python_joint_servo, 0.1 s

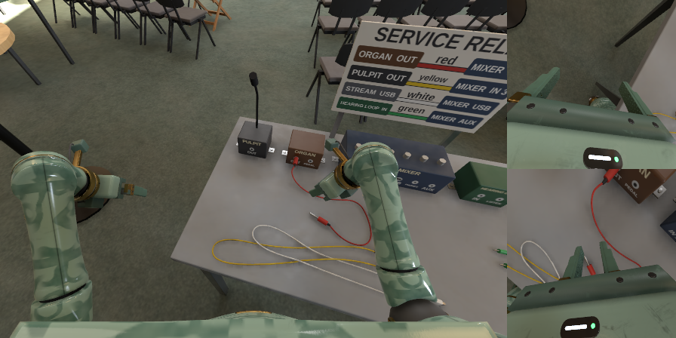R joints 14 8 -7 111 64 -122 16, 453 -188 93, 30 26 -92, 64 -77 0, 31. L joints 8 10 17 123 64 -131 39, 417 354 133, 42 0 -91, -1 -100 0, 110. Torso joints 408. Base. Head 0 52. Camera 119 0 617, 61 0 -79, 0 -100 0
right.servo_j([0.246, 0.146, -0.114, 1.929, 1.123, -2.128, 0.285])
right.gripper.move(0.031)
left.servo_j([0.131, 0.178, 0.289, 2.145, 1.110, -2.290, 0.677])
left.gripper.move(0.110)
torso.move(0.408)
base.move(0.000, 0.000, 0.000)
head.move(0.000, 0.909)

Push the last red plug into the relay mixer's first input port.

right.servo_j([0.190, 0.249, -0.089, 1.954, 1.340, -2.161, 0.071])
left.servo_j([0.131, 0.178, 0.289, 2.145, 1.108, -2.290, 0.677])
